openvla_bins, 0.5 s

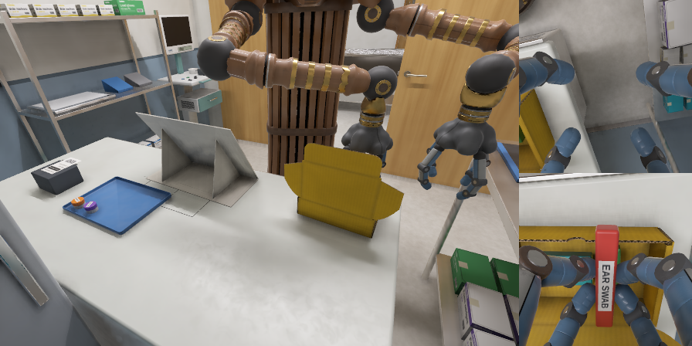R 301 20 789, 3 85 53, 24 51 -83, 23, tips 0 -23 176, 20 4 176, 3 20 176, -21 -3 176. L 516 24 716, 4 86 52, 99 -9 7, 89, tips 0 54 179, 55 0 179, 0 -54 179, -55 0 179. Base. Camera 549, -4 -86 -52

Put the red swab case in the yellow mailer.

130 130 128 127 129 128 11 129 129 128 128 128 128 128 128 128 128 128 128 127 128 128 128 128 128 116 128 128 128 128 128 128 128 128 128 128 128 128 128 128 128
